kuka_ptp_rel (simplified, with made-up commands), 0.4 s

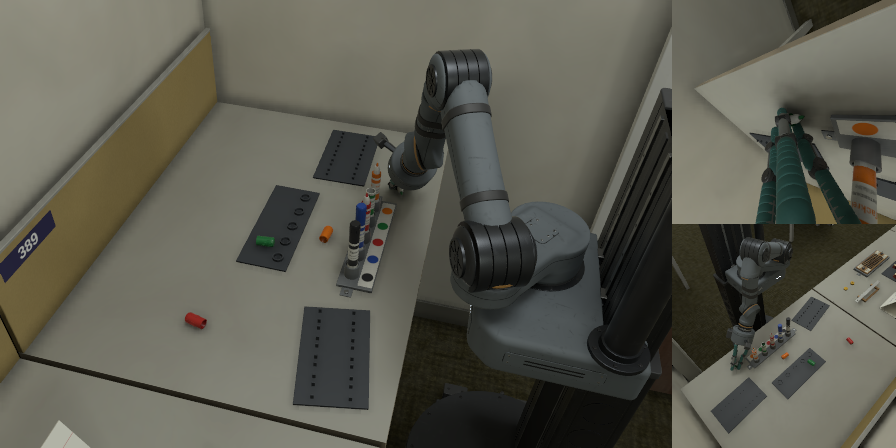R joints -55 120 50 112 18 -26 91, 355 -369 773, 20 -61 -76, -25 72 -65, 25. Torso joints 673. Base. Camera 223 851 1705, 17 -73 -66, -97 -26 3

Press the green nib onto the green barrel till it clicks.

PTP_REL {A1 0.20, A2 0.30, A3 -1.74, A4 0.35, A5 -1.96, A6 2.31, A7 -0.40}
GRIP(21.2)
